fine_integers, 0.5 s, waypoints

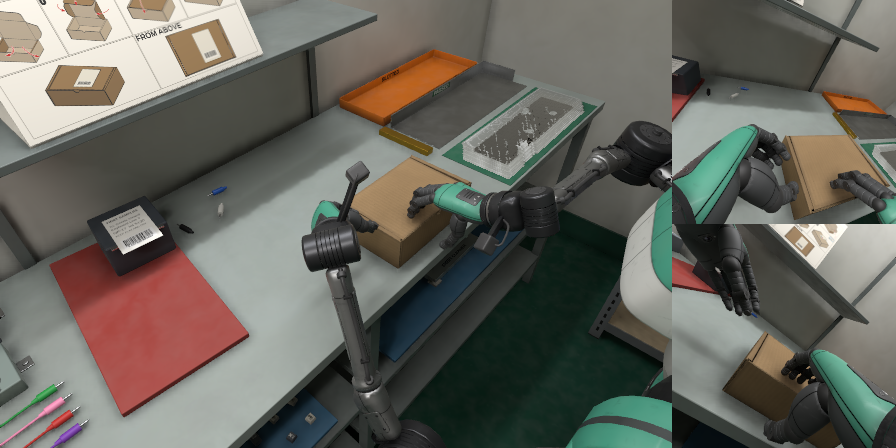R 605 8 867, 43 3 -90, 90 4 43, 68, tips 14 5 124, 21 87 125, 4 89 125, -13 89 121, -28 90 109. L 661 135 928, -2 -80 -60, -99 -7 12, 31, tips 15 -24 124, 21 -69 125, 4 -70 125, -12 -70 122, -28 -72 109. Base. Camera 235 567 1470, 56 -49 -67, -68 -73 -3
60451,807,86680,19307,20310,4615,6831,1445,505,12431,2072,8748,12505,381,8925,12451,-1261,8889,12119,-2784,8988,10902,66055,13467,92779,17422,-15341,7506,3089,1522,-2379,12394,2113,-6934,12499,398,-7004,12529,-1245,-6989,12179,-2768,-7194,10915,0,0,0

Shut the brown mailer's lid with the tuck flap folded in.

60597,671,85880,19440,20412,4468,5373,1455,495,12433,2077,8749,12512,378,8006,12587,-1263,8902,12100,-2771,8992,10919,66337,13478,92579,17384,-15363,7448,3109,1522,-2279,12494,2113,-7134,12599,378,-6927,12551,-1242,-6995,12176,-2763,-7213,10915,4,2,0
